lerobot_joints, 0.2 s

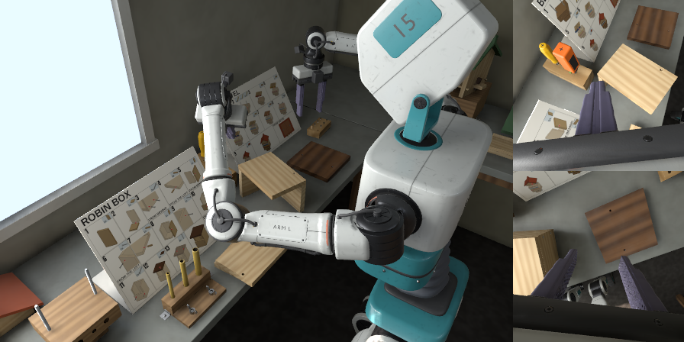R joints 113 51 -103 82 -76 97 63, 511 -335 267, 1 1 -100, -54 -84 -1, 67. L joints 78 21 -43 83 -101 92 -13, 577 28 335, 26 -56 -79, -91 -42 0, 0. Torso joints 377. Base. Camera -82 828 985, 46 -65 -61, -82 -57 -1
{"right_j1.pos": 113.4, "right_j2.pos": 51.0, "right_j3.pos": -102.6, "right_j4.pos": 82.3, "right_j5.pos": -76.3, "right_j6.pos": 97.2, "right_j7.pos": 63.4, "right_grip.pos": 52, "left_j1.pos": 77.9, "left_j2.pos": 21.0, "left_j3.pos": -43.0, "left_j4.pos": 82.5, "left_j5.pos": -101.5, "left_j6.pos": 92.3, "left_j7.pos": -12.6, "left_grip.pos": 0, "t1.pos": 377.5, "forward.pos": 0.0, "left.pos": 0.0, "turn_left.pos": 0.0}

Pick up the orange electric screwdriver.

{"right_j1.pos": 113.5, "right_j2.pos": 51.0, "right_j3.pos": -102.5, "right_j4.pos": 82.5, "right_j5.pos": -76.3, "right_j6.pos": 97.3, "right_j7.pos": 63.6, "right_grip.pos": 52, "left_j1.pos": 77.9, "left_j2.pos": 21.1, "left_j3.pos": -43.0, "left_j4.pos": 82.7, "left_j5.pos": -101.4, "left_j6.pos": 92.3, "left_j7.pos": -12.5, "left_grip.pos": 0, "t1.pos": 377.5, "forward.pos": 37.6, "left.pos": 2.2, "turn_left.pos": 6.5}
